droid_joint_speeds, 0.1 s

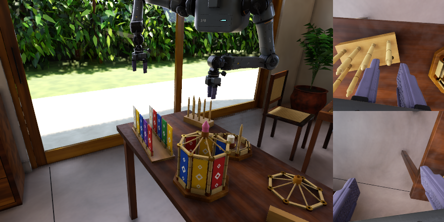R joints -44 114 2 121 -43 -6 129, 310 -435 303, 0 0 -100, 0 100 0, 94. L joints -20 16 -35 122 3 -96 6, 235 98 201, 0 0 -100, 50 87 0, 29. Torso joints 658. Base. Camera 1378 627 600, -74 -56 -38, -61 79 1

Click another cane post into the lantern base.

[0.01, 0.00, -0.01, 0.00, 0.00, 0.00, 0.00, 0.00, -0.02, -0.03, 0.03, -0.33, 0.00, 0.32, -0.04, 0.69, -0.001, 0.000, 0.000, 0.00]
